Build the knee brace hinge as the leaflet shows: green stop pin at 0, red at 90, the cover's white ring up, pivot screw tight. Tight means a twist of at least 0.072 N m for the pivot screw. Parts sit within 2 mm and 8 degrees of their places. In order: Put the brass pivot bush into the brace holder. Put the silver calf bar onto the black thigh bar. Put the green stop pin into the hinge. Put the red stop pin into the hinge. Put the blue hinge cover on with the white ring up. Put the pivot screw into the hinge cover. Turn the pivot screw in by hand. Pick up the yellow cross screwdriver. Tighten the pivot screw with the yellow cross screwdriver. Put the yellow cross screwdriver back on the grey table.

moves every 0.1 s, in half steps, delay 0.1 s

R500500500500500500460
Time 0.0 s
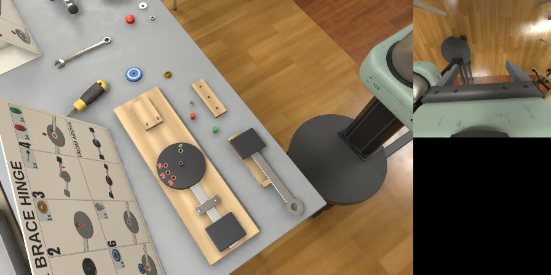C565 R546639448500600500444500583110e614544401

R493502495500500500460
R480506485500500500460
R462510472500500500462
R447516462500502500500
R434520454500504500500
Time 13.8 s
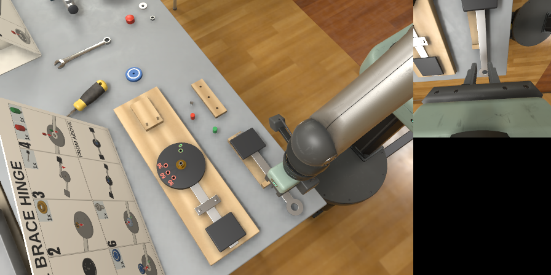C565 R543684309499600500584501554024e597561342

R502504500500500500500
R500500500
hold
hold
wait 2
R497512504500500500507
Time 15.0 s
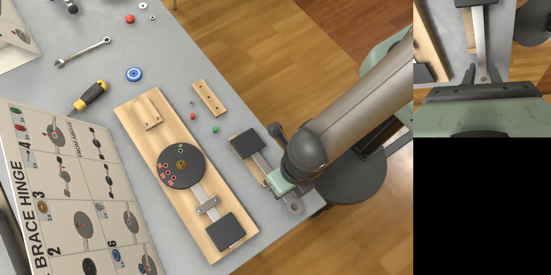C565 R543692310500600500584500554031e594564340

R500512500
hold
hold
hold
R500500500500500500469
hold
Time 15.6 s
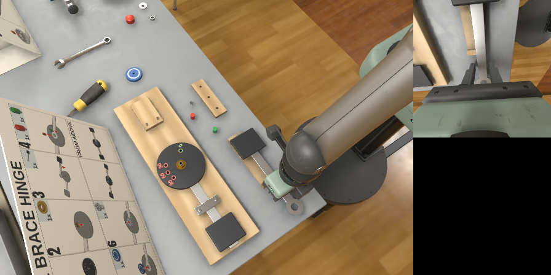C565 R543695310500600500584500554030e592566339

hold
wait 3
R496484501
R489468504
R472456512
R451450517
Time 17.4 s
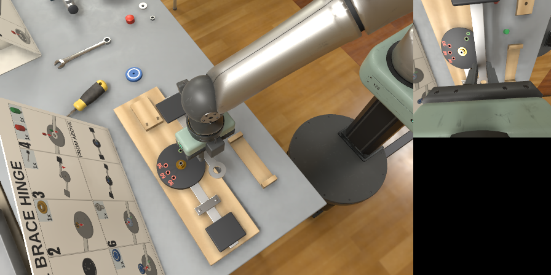C565 R499679327501600500583499555019e571576348

R429518526
R444522520
R462522513
R476522509
R490514503
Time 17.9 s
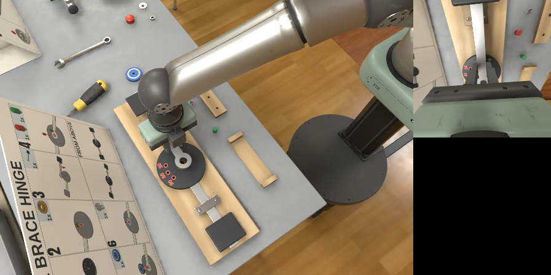C565 R479685334500600500583499556019e559589351

hold
hold
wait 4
R500502500
R502504500
R502508500
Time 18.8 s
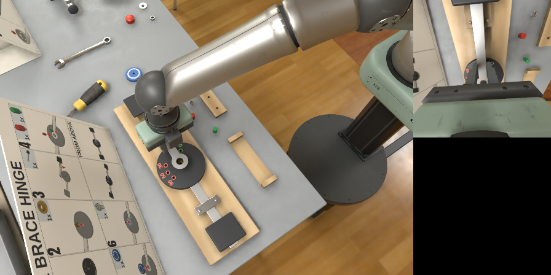C565 R477687334500600500583500556019e558591351

R500508500
R500508500
R500508500
R502508500
R500508500
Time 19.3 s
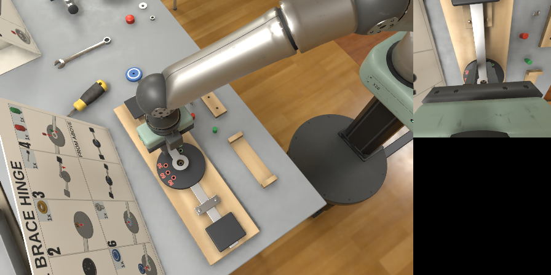C565 R477689334500600500583500556019e558592351

R500508500
R500510500
hold
R500502500
hold
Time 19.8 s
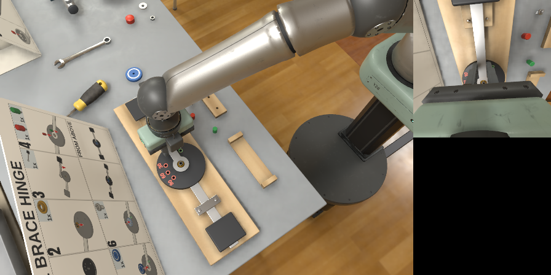C565 R478691334500600500583500556019e557593351

hold
R500502500500498500514
R500502500500498500508
R500502500500500500500
hold
R502494502
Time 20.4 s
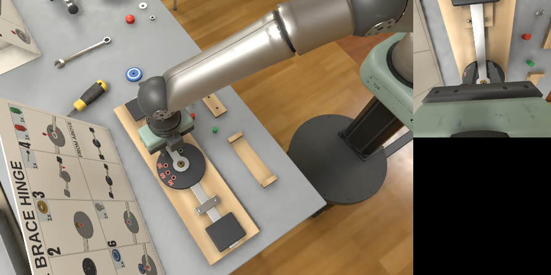C565 R478691334500600500583500556027e557592351

R504480503
R515464508500494500500
R532454519500486500500
R548456529500478500500
R562468535500472500500
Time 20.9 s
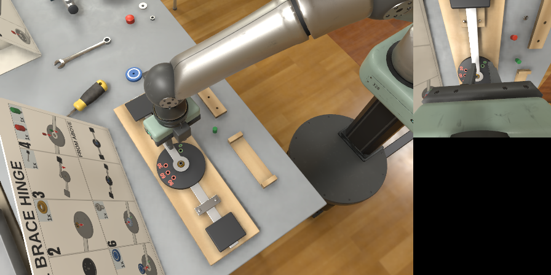C565 R481685337500600500580500561027e561585353

R565482538500468500500
R563492538500468500500
R556504532500472498500
R548514529500478498500
R537520524500484500500
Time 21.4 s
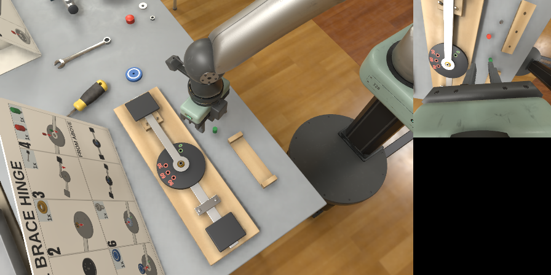C565 R498680346499600500560501580027e571570360

R524522514500490500500
R511520506
hold
hold
R500500500
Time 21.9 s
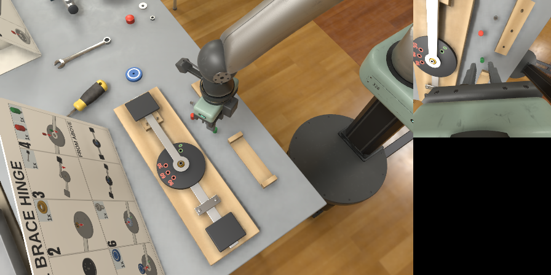C565 R504685350500600500553501585027e572568362

hold
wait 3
R500512500
R502526498
R502534498
R502534500
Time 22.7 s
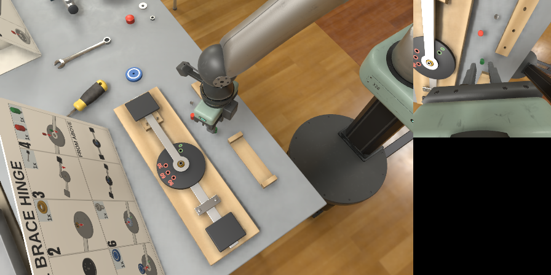C565 R504689349500600500553500585027e571569361

R500528500
R500522500
R500512500
hold
hold
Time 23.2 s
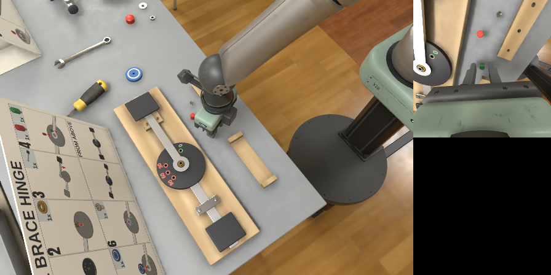C565 R504695349500600500553500585027e568572361

hold
R500500500502500498473
hold
R500500500500500500500
hold
hold
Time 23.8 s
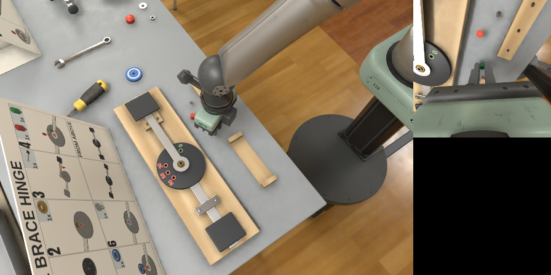C565 R504695350500600500553499585011e568573360

hold
R496482497
R493464493
R480448483
R462442470500498500500
R444452457
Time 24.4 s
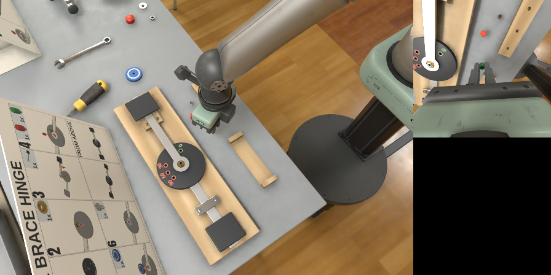C565 R502688348500600500553500585011e570571360

R433472450500496500500
R434494452
R447508460
R464520472
R480524485
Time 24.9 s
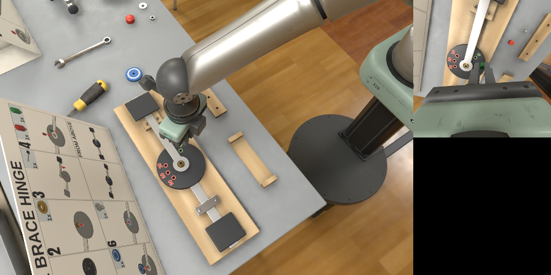C565 R486681336501600500551499586011e563580355

R493516493
R498504498
R500500500500498500500
hold
hold
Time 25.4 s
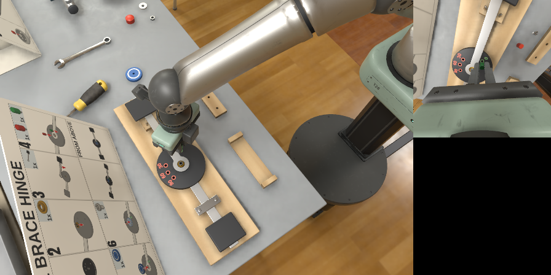C565 R483685334500600500551500586011e561584354

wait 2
R500502500
R500506500
R500510500500502500500
R500510500
R500508500
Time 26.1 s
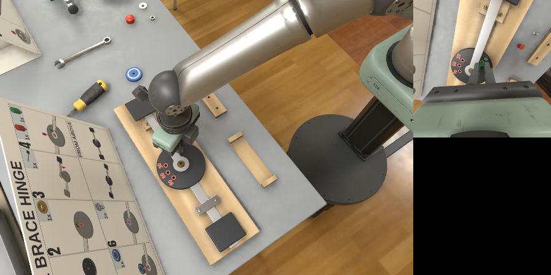C565 R483686334500600500551500586011e561585354

R500508500
R500510500
R500510500
R500508500
R500508500
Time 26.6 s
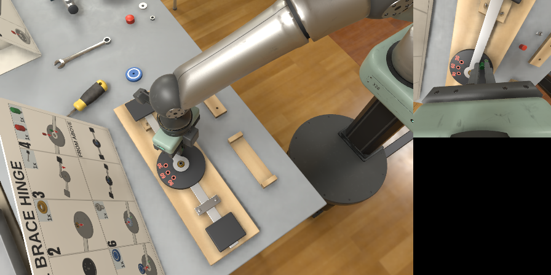C565 R483689334500600500551500586011e560586354

R500508500
hold
hold
R500500500
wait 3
R500500500500500500515
R500500500500500500508
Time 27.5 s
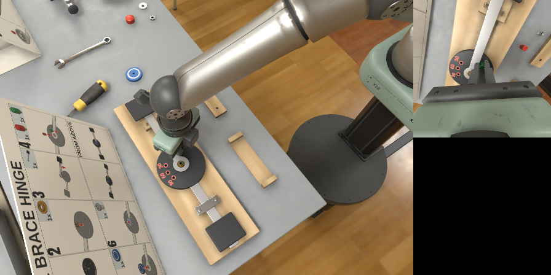C565 R483689334500600500551500586011e560586354

hold
hold
R500494502
R501482506
R504468517
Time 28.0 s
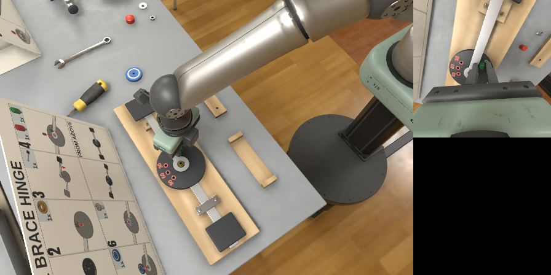C565 R483688334500600500551500586019e560586354

R508460540
R513462563
R517474577
R519492580
R516508571
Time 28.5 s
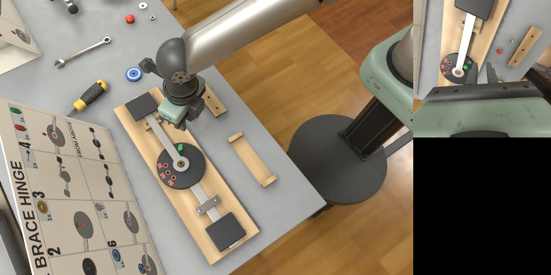C565 R487680349500600500551500586019e564577361

R512518554500500500500
R509524534
R504522517
R501514504
hold
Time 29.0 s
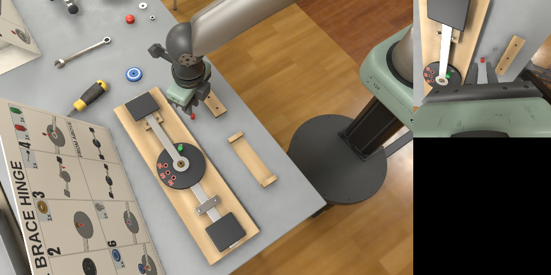C565 R489685359500600500551500586019e564575366

hold
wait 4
R502512500500500500507
R504526501
R502534500
R500532500
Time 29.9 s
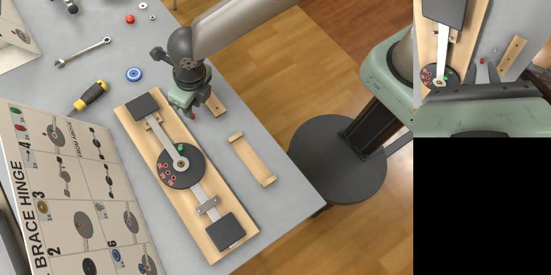C565 R490688359500600500551500586026e563576366

R500528500
R500522498
R500512498
hold
hold
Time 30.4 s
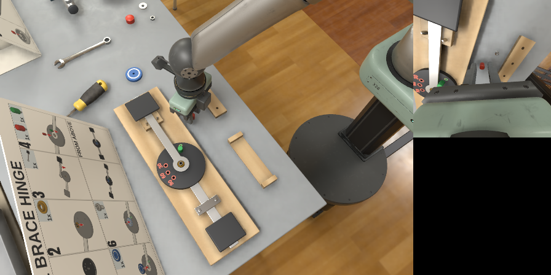C565 R490695359500600500551500586026e560579365

R500500500500500500474
hold
hold
hold
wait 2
R500484498
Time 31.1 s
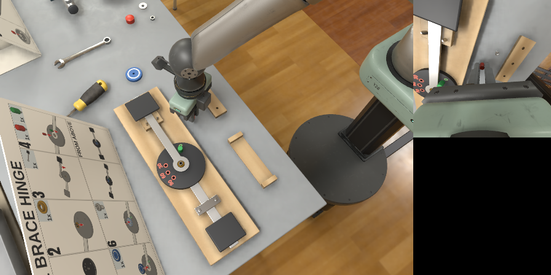C565 R490695359500600500551500586011e560579365

R499468492
R495454477500498500500
R490450458
R485454437500496500500
R481462420500494500500
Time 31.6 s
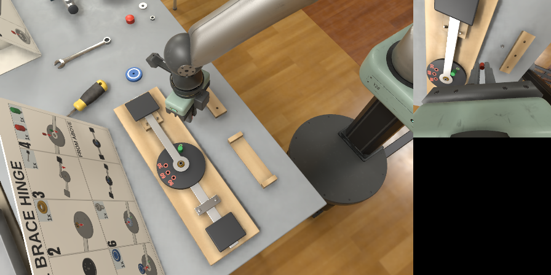C565 R488684352500600500550500587011e563576364

R479474410500494500500
R479486408500494500500
R480496412500494500500
R482504417500494500500
R484514429
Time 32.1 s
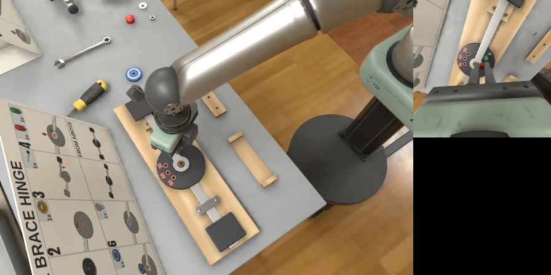C565 R483679328500600500545500590011e562583354

R488520446498496502500
R491522464
R495522479
R497514492500500500500
hold
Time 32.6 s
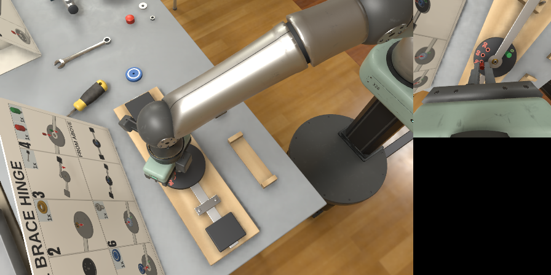C565 R480685317500600500543500591011e559592347

R500500500
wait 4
R500502500
R500504500
R500508500
R500510500
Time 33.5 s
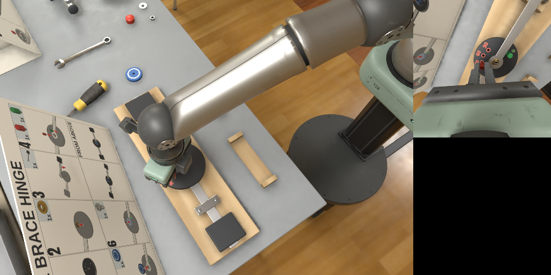C565 R480685317500600500542500591011e559593347

R500510500
R500508500
R500508500
R500510500
R500510500
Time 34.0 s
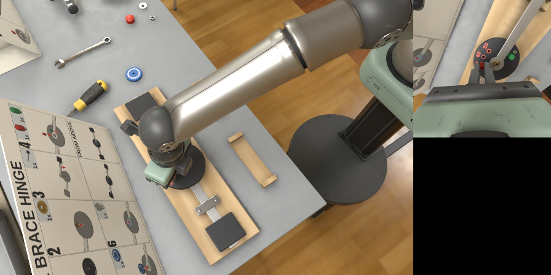C565 R480688317500600500542500591011e558594347

R500508500
R500506500
hold
hold
R500500500
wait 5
R500500500500500500515
R500500500500500500508
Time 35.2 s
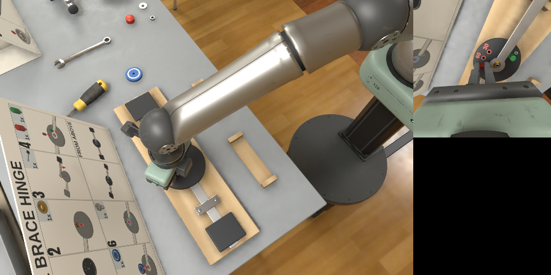C565 R480689317500600500542500591011e558595347

hold
hold
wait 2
R497492504
R497480510
R490470527500496500500
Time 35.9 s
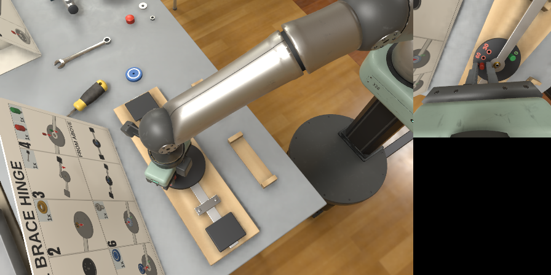C565 R480689317500600500542500591019e558595347

R479466549500490500500
R470470568500486500500
R466478582500480500500
R463484590500478502500
R460488593500478502500
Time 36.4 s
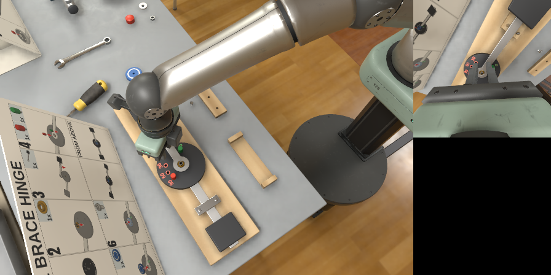C565 R474681332500600500532500595019e556591355

R460492593502476502500
R460498593502476500500
R462502594500476500500
R460506593500476502500
R460506593500478502500
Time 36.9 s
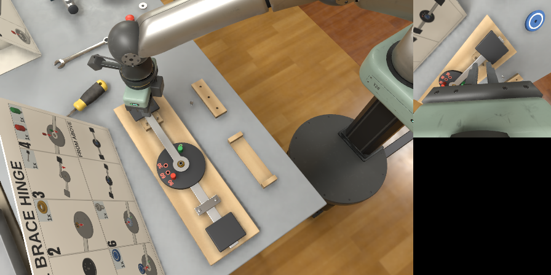C565 R463680358499600500510500599019e550594370

R462510594500478502500
R462514592500478502500
R463516586502478502500
R467520574502482502500
R473522561500488502500
